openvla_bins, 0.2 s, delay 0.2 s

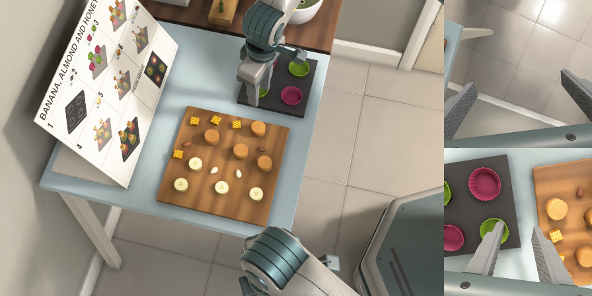R 88 -131 1440, 2 45 89, -53 76 -37, 43. L 75 265 1037, 2 45 89, 27 86 -44, 128. Base. Camera 1307, -2 -45 -89

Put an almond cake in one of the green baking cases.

128 139 124 128 128 128 85 128 128 128 128 128 128 255 128 128 128
